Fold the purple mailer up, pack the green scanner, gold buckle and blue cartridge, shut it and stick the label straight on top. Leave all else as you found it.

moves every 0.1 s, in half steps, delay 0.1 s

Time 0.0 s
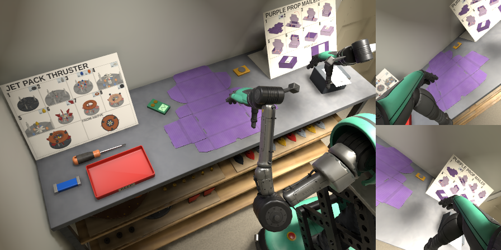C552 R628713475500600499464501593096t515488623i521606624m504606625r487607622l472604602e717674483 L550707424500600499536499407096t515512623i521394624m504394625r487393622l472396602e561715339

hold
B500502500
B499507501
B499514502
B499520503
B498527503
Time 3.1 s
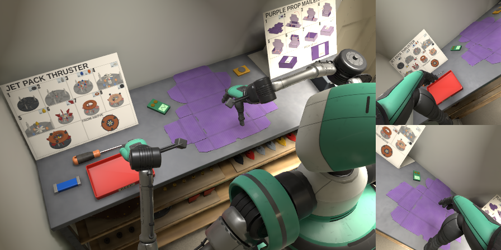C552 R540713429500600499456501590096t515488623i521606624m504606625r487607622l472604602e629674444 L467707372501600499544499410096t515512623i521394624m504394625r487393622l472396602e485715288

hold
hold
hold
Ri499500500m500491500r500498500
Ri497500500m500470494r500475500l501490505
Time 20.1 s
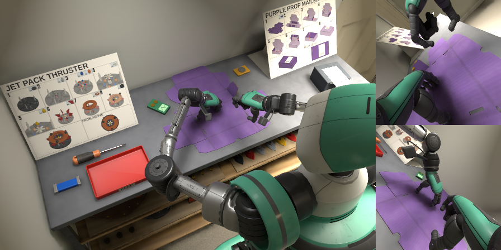C552 R555738446486598517436478573033t515513609i516580609m506544574r490540566l478539560e657726430 L523755461494599513417502445075t515500624i520410625m504410625r488414622l473413609e483707363

R516542468484540490500e458522494
R508560484490522492500e484522488
R502570496494510494500e504520484
R500568502e512516484
R500558504e516512486
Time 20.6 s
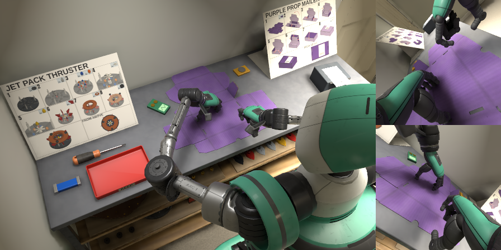C552 R559751439495599509456490589033t515513609i516580609m506544574r490540566l478539560e654732427 L523755461494599513417502445075t515500624i520410625m504410625r488414622l473413609e483708363

R500546502
R498526504
R498512502
R500510504500500500500
R500508504
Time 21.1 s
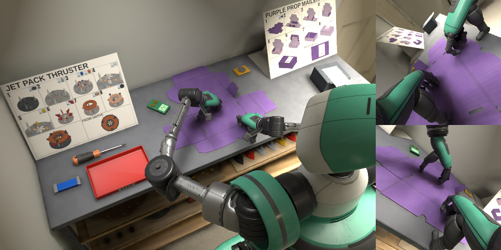C552 R559759439495599509455490589032t515514608i516580609m506544574r490540566l478539560e655733425 L523755461494599513417502445075t515500624i520410625m504410625r488414622l473413609e484708363

hold
R494506514500498500500 L500522502
R488504524500496500500 L500528502
R488496522500496500500t502499501
R492486514 L498528500
R494476514
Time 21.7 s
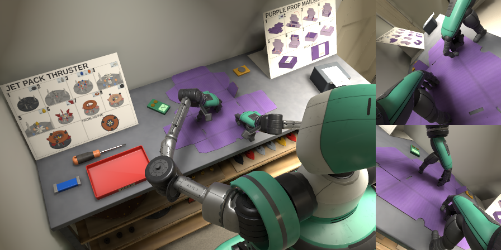C552 R557758441496600509453490588035t515512610i516580609m506544574r490540566l478539560e654732426 L523755461494599514417503445076t515501624i520411625m504410625r488414622l473413609e484708363

R492466516t501503499
R490460520t500503499
R488458524t499501499 L498528500
R484462532502500502500
R482468538506500502500e484482516
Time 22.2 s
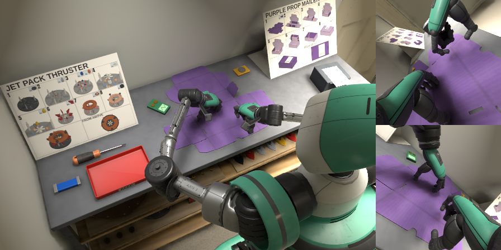C552 R555748446495599509453489588032t516514609i516580609m506544574r490540566l478539560e650729430 L523755461494599514417503445076t515500624i520410625m504410625r488414622l473413609e484708363

R482478538508500504500e490484514
R482488536512500506500
R484496536514500508500
R484502536514500508500
R484510534514500508500
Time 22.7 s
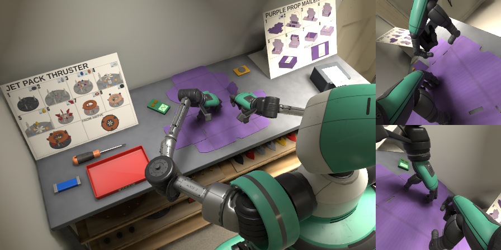C552 R550743455490598520454478586032t516514608i516580609m506544574r490540566l478539560e648727431 L523755461494599514417503445076t515500624i520410625m504410625r488414622l473413609e484708363

R484516532512500508500
R486522534
R484530534498500498500
R484536530492500496500
R488538526492500496500
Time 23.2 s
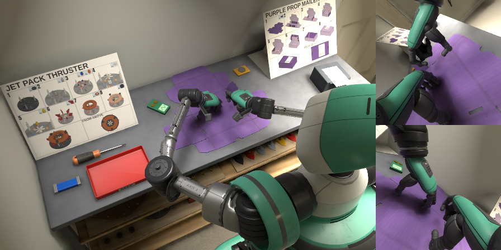C552 R546749463488596524455473585032t516514608i516580609m506544574r490540566l478539560e647728431 L523755461494599514417503445076t515500624i520410625m504410625r488414622l473413609e483708363

R492534520494500496500
R496528512496500498500
R504490502498494500500e512488508
R516444494500488500500
R524418492500486500500
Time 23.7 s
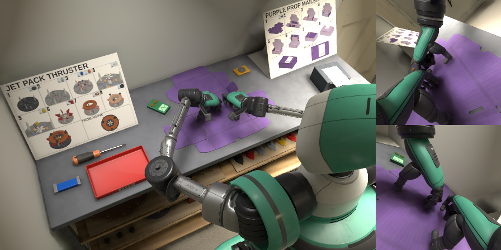C552 R545751465489597520452477584032t516514608i516580609m506544574r490540566l478539560e648726432 L523755461494599514417503445076t515500624i520410625m504410625r488414622l473413609e483708363

R526418490500484502500
R542442488500482500500
R564472488498480498500
R576488489496478498500
R578492491496478498500e600460481
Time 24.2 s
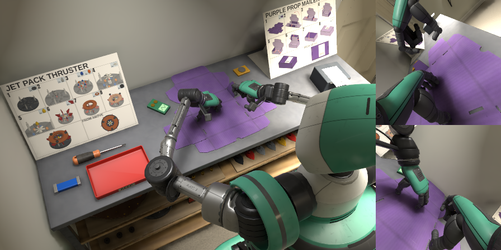C552 R558735461485597518438476575032t516514608i516580609m506544574r490540566l478539560e665720432 L523755461494599514417503445076t515500624i520410625m504410625r488414622l473413609e483708363

R578492489496478496500
R576492489496478496500
R550496494498486498500
R520500500
hold
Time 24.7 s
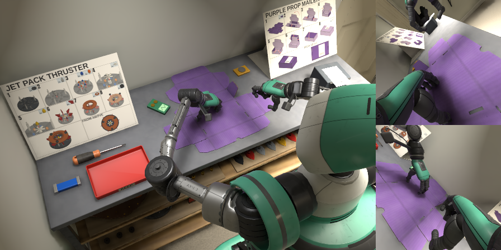C552 R575733457484598515426478564032t516514608i516580609m506544574r490540566l478539560e684709426 L523755461494599514417503445076t515500624i519410625m504410625r488414622l473413609e484708363

hold
R498502506
hold
R498502506
R498504510
hold
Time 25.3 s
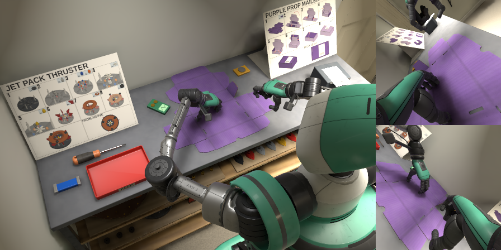C552 R575733458484598514426479564032t516514608i516580609m506544574r490540566l478539560e684709426 L523755461494599514417503445076t515500624i520410625m504410625r488414622l473413609e484708363

hold
R498502504
hold
R494504500498502500500
R470512474494516496500
R440520442490534494500
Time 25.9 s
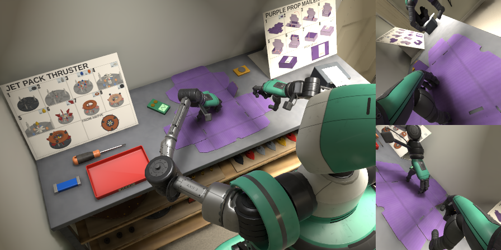C552 R574734457485598514428480566032t516514608i516580609m506544574r490540566l478539560e680712428 L523755461494599514417503445076t515500624i520410625m504410625r488414622l473413609e484708363

R427528427490544492500
R428536432492542492500
R450548454494528494500e408540503
R474564478496516496500e462526492
R490572494e498520486
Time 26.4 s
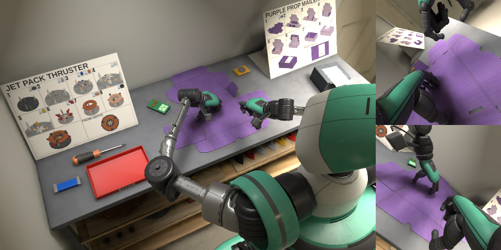C552 R559743441495599510451489587032t516514608i516580609m506544574r490540566l478539560e653726431 L523755461494599514417503445075t515500624i520410625m504410625r488414622l473413609e484708363

R496570500
R498560506
R498548506
R500528504
hold
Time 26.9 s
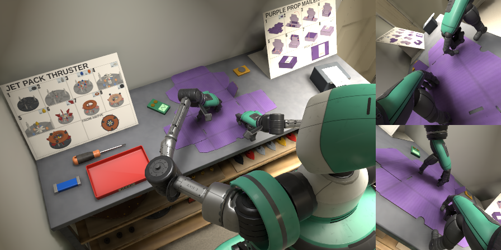C552 R558759440495599510453489587032t515514608i516580609m506544574r490540566l478539560e656730428 L523755461494599514417503445076t515500624i520410625m504410625r488414622l473413609e484708363

Rt500499501
hold
R498506506t500498502
R494508516
R490508526
R492500522
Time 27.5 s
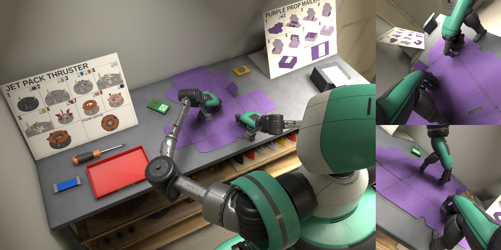C552 R557758442495599509452490587034t515512608i516580609m506544574r490540566l478539560e655730428 L523755461494599514417503444076t515500624i519410625m504410625r488414622l473413609e484708363

R494490518t500500502
R494478518t500502501
R492466520
R490458526t499506498
R486456532t499508497
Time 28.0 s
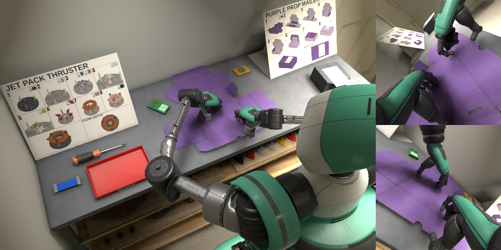C552 R556752444496600509452490587039t516507612i516580609m506544574r490540566l478539560e653728430 L523755461494599514417503444076t515500624i519410625m504410625r488414622l473413609e484708363

R480460542504500502500t499510495e482480520
R478470542504500504500t500504497e486482516
R482478538508500506500t500499500
R484486534512500508500
R484496534514500508500
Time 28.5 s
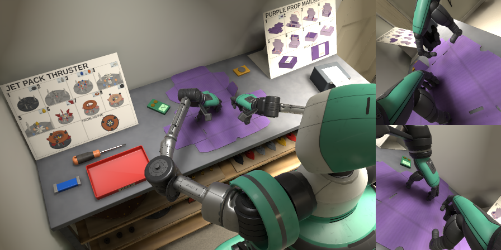C552 R551744454491598515453482587032t515515609i516580609m506544574r490540566l478539560e650725433 L523755461494599514417503445076t515500624i520410625m504410625r488414622l473413609e483708363

R484502534514500508500
R484510532514500508500
R484518532512500506500
R484524534
R484528534498500498500
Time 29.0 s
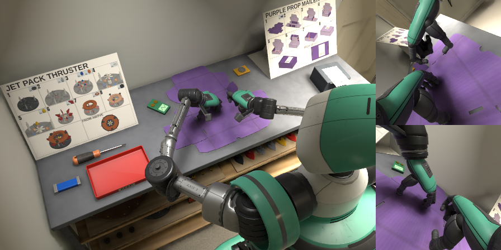C552 R547747462486596526454471584032t515514609i516580609m506544574r490540566l478539560e649726432 L523755461494599514417503445076t515500624i520410625m504410625r488414622l473413609e484708363

R486534530492500496500
R488538524490500496500
R492534518e492500502
R496524512496500498500
R506484504498494500500
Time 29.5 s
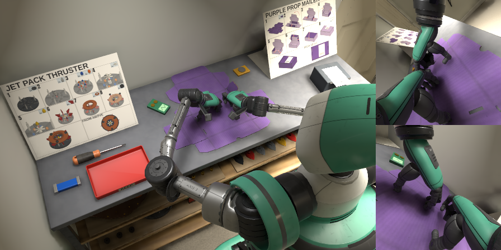C552 R545755467489597520454477586032t515514609i516580609m506544574r490540566l478539560e647726432 L523755461494599514417503445076t515500624i520410625m504410625r488414622l473413609e483708363

R516440494500488500500
R524420490502484500500
R526420490502484500500
R544444490500482500500e556468506
R564474490496480498500e584468495
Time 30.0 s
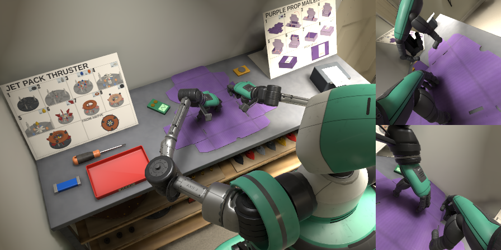C552 R552737464486597520442475578032t515514609i516580609m506544574r490540566l478539560e656719435 L523755461494599514417503445076t515500624i520410625m504410625r488414622l473413609e483708363

R578490491496478498500
R580492491496478498500
R578492489496478496500
R574492489496480496500
R548494494498486498500
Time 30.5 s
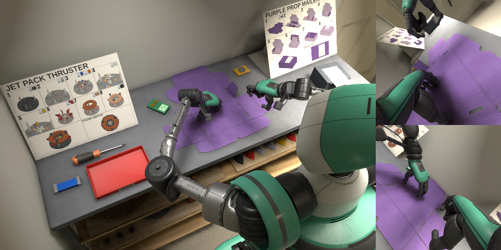C552 R573734459485598515427479565032t515514609i516580609m506544574r490540566l478539560e682708428 L523755461494599514417503445076t515500624i520410625m504410625r488414622l473413609e484708363

hold
hold
hold
hold
hold
R466514470494520496500
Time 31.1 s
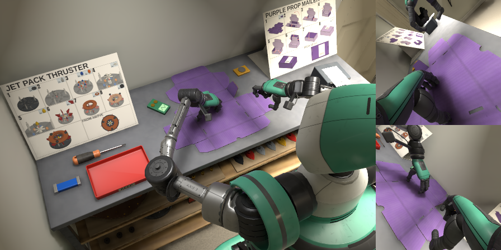C552 R575733459484598514426479563032t515514609i516580609m506544574r490540566l478539560e685706426 L523755461494599514417503445076t515500624i520410625m504410625r488414622l473413609e484708363

R434524436490538494500
R423528425490544494500e360568539
R428534432490542492500e362554527
R450548454494530494500
R474564478496514498500
